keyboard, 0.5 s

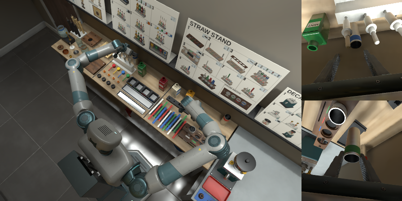R 356 1272 505, 58 81 -9, 17 -1 99, 47. L -169 1296 1130, 38 81 45, -77 0 64, 74. Base. Camera 1488, -1 89 46, 100 2 0

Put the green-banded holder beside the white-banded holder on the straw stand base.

R> a21 f4 s50 i1 e9 j2 x10
